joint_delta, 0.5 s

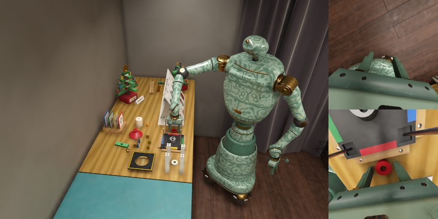R joints 81 42 -111 77 -113 67 -19, 506 -302 795, 0 1 -100, 63 -77 0, 59. L joints -20 27 -39 65 6 -44 -27, 24 339 496, -5 19 -98, 100 2 -5, 54. Torso joints 354. Base. Camera 1536 673 1954, -57 -60 -56, -73 69 0

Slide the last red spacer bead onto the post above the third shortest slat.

R504501500503501505498473 B500500500
